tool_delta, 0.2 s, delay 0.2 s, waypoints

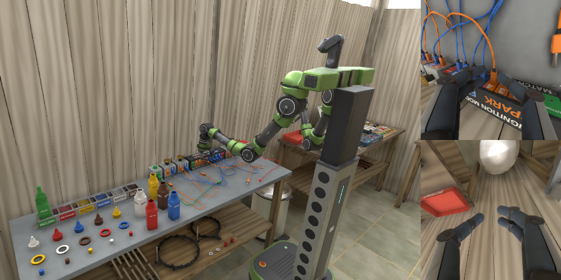R 705 631 2052, -18 90 40, -89 3 -46, 23, tips 0 -21 146, 12 19 147, -12 19 147. L 32 816 1676, 33 88 34, -73 47 -49, 22, tips 0 20 146, 12 -19 147, -12 -19 147. Base. Camera 902, 2 38 93, 100 -5 0

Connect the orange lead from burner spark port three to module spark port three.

R488499477500500500501t500500500i500502501m500501500 L498487477500500500499t500501500i500500500m500499501 B500500500
